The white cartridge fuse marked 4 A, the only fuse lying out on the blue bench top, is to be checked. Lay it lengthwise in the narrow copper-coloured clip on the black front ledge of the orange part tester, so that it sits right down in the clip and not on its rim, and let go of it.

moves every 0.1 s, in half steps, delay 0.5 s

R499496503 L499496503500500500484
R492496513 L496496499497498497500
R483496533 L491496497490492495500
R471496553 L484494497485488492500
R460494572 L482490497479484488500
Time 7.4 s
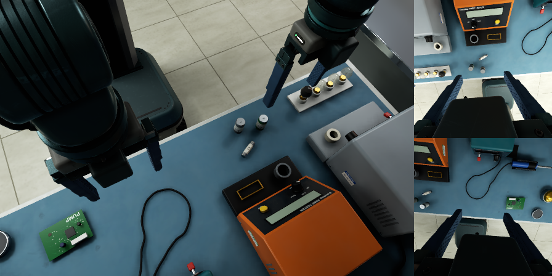C565 R479595276500600500412500452080e465532297 L542595314500600500413500451080e529532337

R455496582 L482488497478482484500
R454496586 L483484499477480482500
R454496584 L487482500477480482500
R454496584 L492478507477480482500
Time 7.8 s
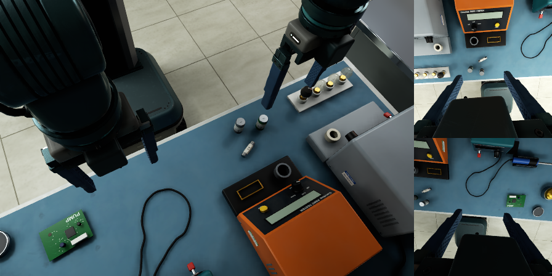C565 R476595283500600500412500452080e461532303 L540595314504600494415500447069e525532340

R454496584 L493476511479480481500
R454496584 L494472514479480480500
R457496581 L497470518481482479500
R459496576 L496470520483482480500
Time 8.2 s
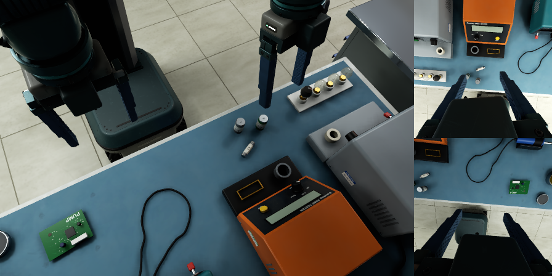C565 R466595300500600500412500452080e451532321 L537593313518596479424500435064e514532349

R464496564 L498472520486486483500
R474498548 L499476517489490487500
R485498530 L499484511493492492500
hold
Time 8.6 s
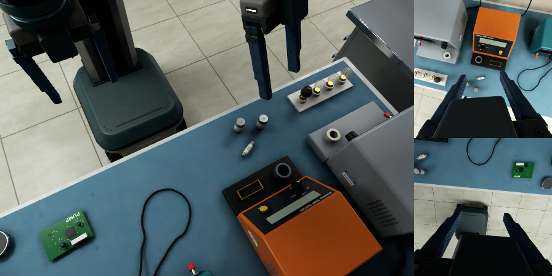C565 R456595318500600500412500452080e441532339 L536587316536588469434500425064e503532358

L499496503
hold
hold
hold
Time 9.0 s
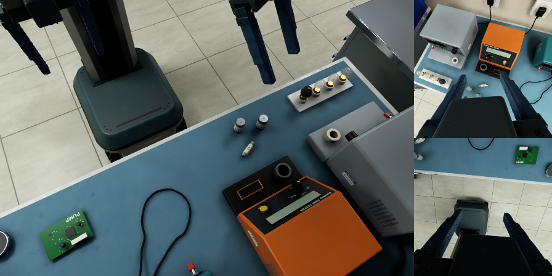C565 R450595329500600500412500452080e435532349 L536583319547581466441500419064e496532364

hold
L499496504
hold
L499496504
hold
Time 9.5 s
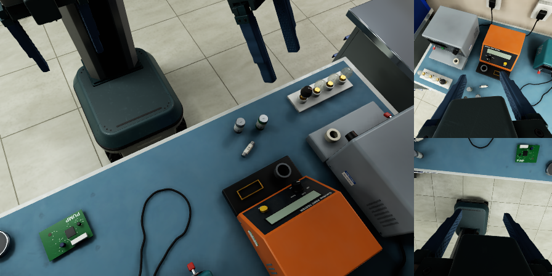C565 R450595329500600500412500452080e435532349 L536583319547581466442500419064e496532364

hold
hold
R499500503 L499500503
R499508503e500510500 L499508503e500510500
R499516503e500520500 L499516503e500520500
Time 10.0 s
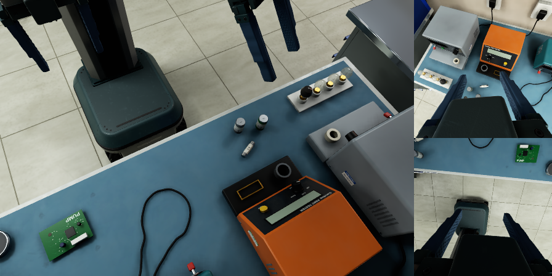C565 R450595329500600500412500452080e435532349 L536583319547581466442500419064e496532364

R499524503e500528500 L499524503e500528500
R499532503e500534500 L499530503e500534500
R499540503e500540500 L499538503e499540498
R499546503e500544500 L498544501e501544497
R501552502e500544500 L498552501e504544494
R501552502e500544500 L499552503e504544494
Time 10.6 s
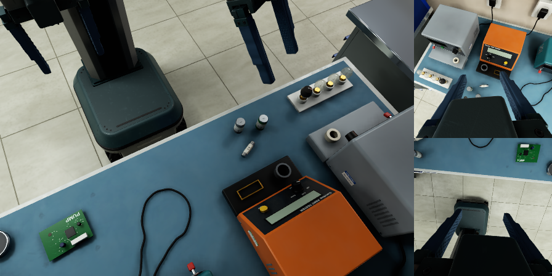C565 R450598329500600500412500452080e435536349 L536586319547581466442500419064e496536364

R499552503e500544500 L499548503e504544499
R499554503e500544500 L499548503e502544499
R498552501e500544500 L499546503e501544497
R498556501e500544500 L501550502e501544497
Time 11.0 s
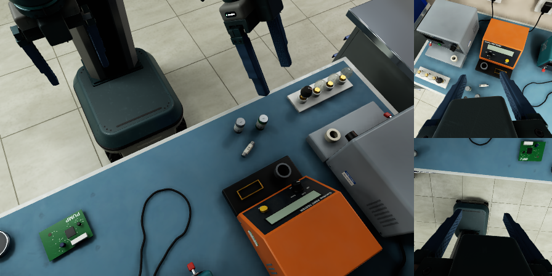C565 R450607329500600500412500452080e435545349 L536595319547582466442500419064e496545364

R499556503e500544500 L501550502e501544497
R499554503e500544500 L498548501e501544497
R501554502e500544500 L498548501e499544498
R501556502e500544500 L499548503e501544497
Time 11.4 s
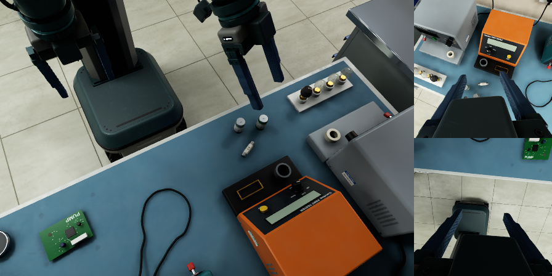C565 R450617329500600500412500452080e435555349 L536606319546582467442500419064e497555364

R499556503e500544500 L499550503e502544499
R499556503e500544500 L499550503e501544497
R498552501e500542500 L499546503e500542500
R500556500e500544500 L501548502e501544497
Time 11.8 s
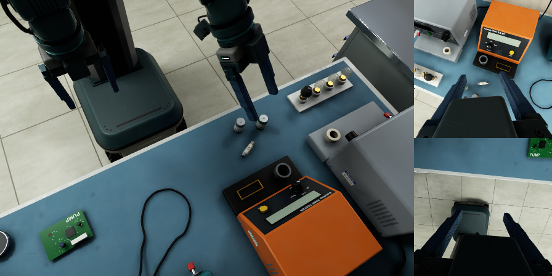C565 R450627329500600500412500452080e435565349 L536616319546582467442500419064e497565364

R499556503e500544500 L498550501e501544497
R499554503e500544500 L498548501e501544497
R499554503e500544500 L499548503e500544500
R500554500e500544500 L501548502e502544499
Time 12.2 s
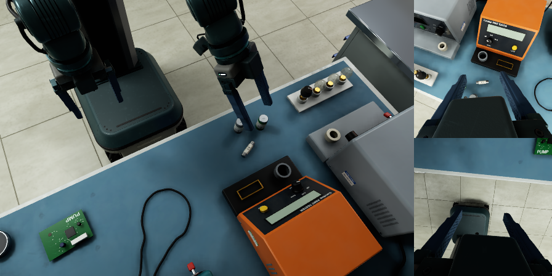C565 R450637329500600500412500452080e435575349 L536626319546582467442500419064e497575364

R500556500e500544500 L501548502e501544497
R499554503e500544500 L498548501e501544497
R499554503e500544500 L498546501e500544500
R499556503e500544500 L499548503e501544497
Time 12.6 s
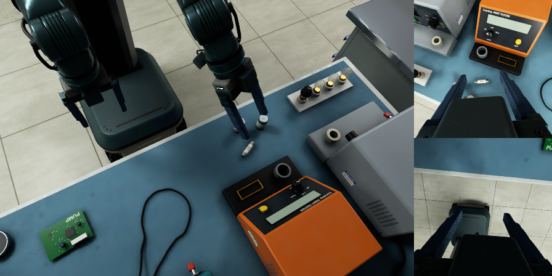C565 R450647329500600500412500452080e435585349 L536636319546582467442500419064e497585364

R500554500e500544500 L499548503e502544499
R500554500e500544500 L499548503e501544497
R499550503e500544500 L500544500e500544500
R499542503e500544500 L500536500e497544503
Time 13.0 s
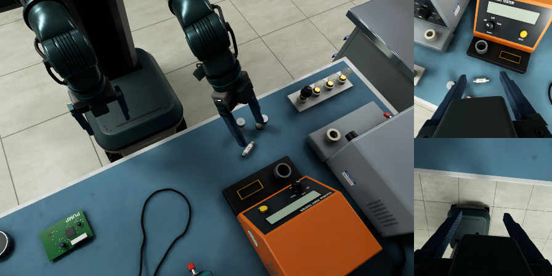C565 R450657329500600500412500452080e435595349 L536646319546582467442500419064e497595364

R499532503e500534500 L499526503e495534504
R500518500e500520500 L499516503e499520503
R501506502e500510500 L499506503e500510500
hold
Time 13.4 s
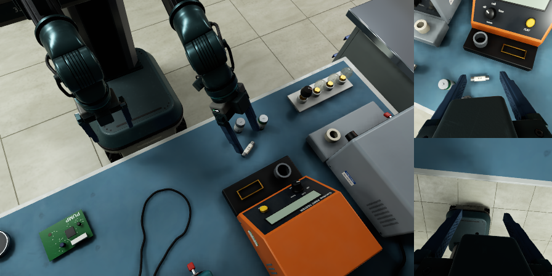C565 R450667329500600500412500452080e435605349 L536656319546582467442500419064e497605364

hold
R498496501
hold
hold
